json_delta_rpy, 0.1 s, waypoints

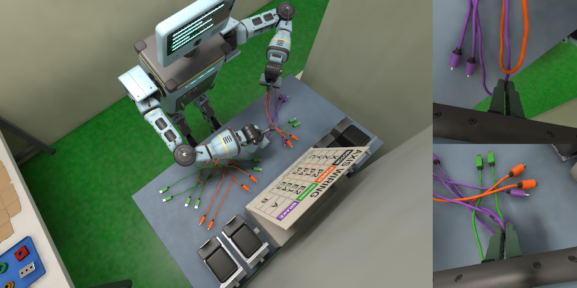R 498 133 62, 11 56 -82, 98 -18 1, 5. L 280 369 67, -10 16 -98, -85 -53 0, 5. Base. Camera 807 -381 1198, -37 23 -90, 64 76 -7

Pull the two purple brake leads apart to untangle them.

{"right": {"position": {"x": -0.6, "y": 0.0, "z": 0.5}, "rotation": {"roll": 0.1, "pitch": 0.0, "yaw": 0.0}, "grip": 0.00}, "left": {"position": {"x": 1.8, "y": 9.9, "z": 45.2}, "rotation": {"roll": -2.5, "pitch": -1.4, "yaw": 0.4}, "grip": 0.00}, "base": {"forward": -0.5, "left": 0.2, "turn_left": 0.0}}
